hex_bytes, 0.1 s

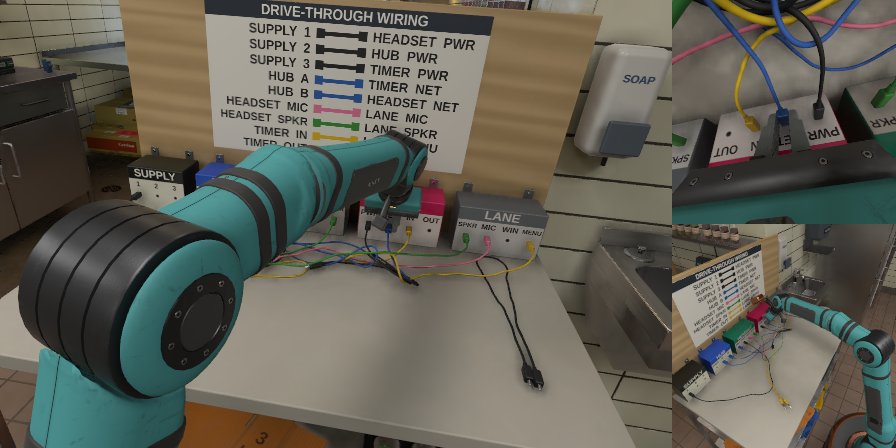R 146 434 851, 8 86 50, -99 0 15, 15. Base. Camera 490, 3 46 89, 100 -6 0

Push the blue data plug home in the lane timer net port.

7E57FD80E800800800FFF7FC8037FE
